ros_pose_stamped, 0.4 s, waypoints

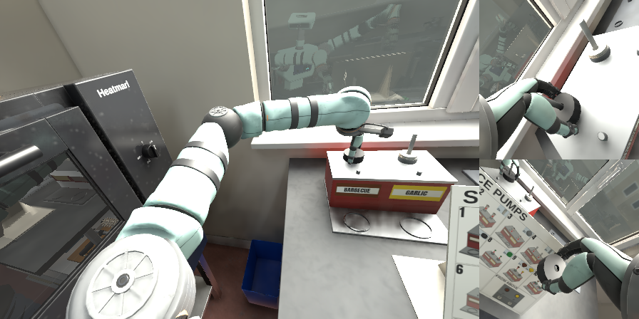R 633 -240 296, 0 1 -100, 83 56 0, 47, tips 13 9 105, 19 69 105, 6 69 106. L 675 283 152, -1 -2 -100, -96 -30 1, 59, tips 13 -4 105, 20 -76 105, 6 -75 106. Base. Head 54 26. Camera 160 74 498, 43 72 -54, 79 -59 -17
right_pose: {position: {x: 0.6327, y: -0.2395, z: 0.2960}, orientation: {x: -0.471, y: -0.882, z: -0.004, w: 0.005}}
right_gripper: {position: 0.0471}
right_thumb: {thumb_x: 0.0125, thumb_y: 0.0093, thumb_z: 0.1045}
right_index: {index_x: 0.0195, index_y: 0.0690, index_z: 0.1055}
right_middle: {middle_x: 0.0057, middle_y: 0.0689, middle_z: 0.1059}
left_pose: {position: {x: 0.6754, y: 0.2831, z: 0.1523}, orientation: {x: 0.805, y: -0.593, z: 0.002, w: 0.008}}
left_gripper: {position: 0.0592}
left_thumb: {thumb_x: 0.0128, thumb_y: -0.0036, thumb_z: 0.1046}
left_index: {index_x: 0.0201, index_y: -0.0756, index_z: 0.1055}
left_middle: {middle_x: 0.0055, middle_y: -0.0752, middle_z: 0.1057}
base: {forward: 0.0000, left: 0.0000, turn_left: 0.000}
head: {pan: 0.938, tilt: 0.455}

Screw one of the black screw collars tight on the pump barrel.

right_pose: {position: {x: 0.6327, y: -0.2391, z: 0.2963}, orientation: {x: -0.469, y: -0.883, z: -0.001, w: 0.002}}
right_gripper: {position: 0.0327}
right_thumb: {thumb_x: 0.0138, thumb_y: 0.0291, thumb_z: 0.1016}
right_index: {index_x: 0.0185, index_y: 0.0590, index_z: 0.1045}
right_middle: {middle_x: 0.0056, middle_y: 0.0590, middle_z: 0.1038}
left_pose: {position: {x: 0.6763, y: 0.2823, z: 0.1531}, orientation: {x: 0.963, y: -0.270, z: 0.002, w: 0.005}}
left_gripper: {position: 0.0459}
left_thumb: {thumb_x: 0.0129, thumb_y: -0.0101, thumb_z: 0.1046}
left_index: {index_x: 0.0201, index_y: -0.0686, index_z: 0.1055}
left_middle: {middle_x: 0.0055, middle_y: -0.0668, middle_z: 0.1058}
base: {forward: 0.0008, left: 0.0005, turn_left: -0.001}
